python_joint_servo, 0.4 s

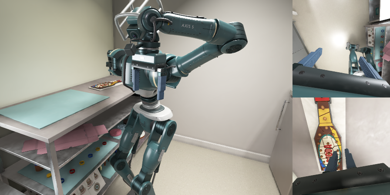R joints 89 135 -86 40 -93 93 59, -197 -762 998, 0 0 -100, -45 89 0, 22. L joints 9 120 12 114 126 -95 27, 318 375 1180, 0 0 -100, 0 -100 0, 110. Torso joints 413. Base. Camera 664 765 1335, -62 -71 -32, -76 65 3
right.servo_j([1.559, 2.349, -1.494, 0.702, -1.622, 1.618, 1.023])
right.gripper.move(0.022)
left.servo_j([0.156, 2.102, 0.201, 1.996, 2.202, -1.657, 0.468])
left.gripper.move(0.110)
torso.move(0.413)
base.move(0.000, 0.000, 0.000)

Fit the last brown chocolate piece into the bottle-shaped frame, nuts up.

finish()
